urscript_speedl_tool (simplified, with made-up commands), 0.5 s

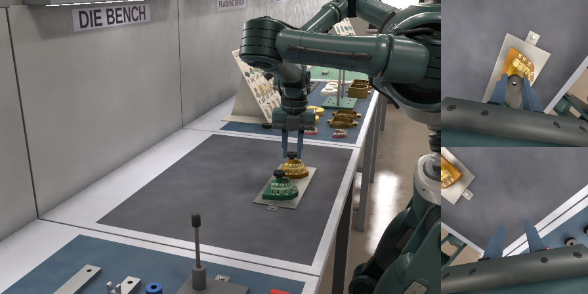R 210 379 1391, 0 100 0, -61 0 79, 36. L 189 430 1187, 0 100 1, 98 0 -19, 26. Base. Camera 1355, 0 33 95, 100 1 0

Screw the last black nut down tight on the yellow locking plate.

right: speedl(in_tool([0.000, 0.000, 0.000, 0.00, 0.00, 0.00]), a=5)
right: rq_move(172)
left: speedl(in_tool([0.000, 0.000, 0.000, 0.00, 0.00, -2.05]), a=5)
left: rq_move(160)
set_base([0.000, 0.000, 0.000])
